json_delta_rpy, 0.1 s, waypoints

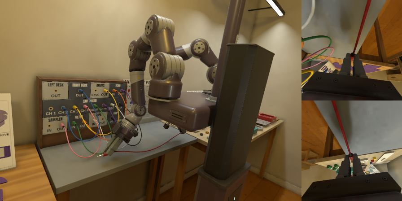R 233 -222 68, 0 -64 -77, 100 1 0, 12. L 226 305 68, 0 63 -78, -100 0 0, 12. Base. Camera -372 647 456, 72 -66 -21, -65 -75 12

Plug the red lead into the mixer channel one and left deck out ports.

{"right": {"position": {"x": 19.8, "y": 22.6, "z": 100.0}, "rotation": {"roll": -0.4, "pitch": 0.2, "yaw": 0.3}, "grip": 0.01}, "left": {"position": {"x": 0.0, "y": 0.0, "z": 110.0}, "rotation": {"roll": 0.4, "pitch": 0.1, "yaw": -0.3}, "grip": 0.00}, "base": {"forward": 0.1, "left": 0.1, "turn_left": 0.0}}
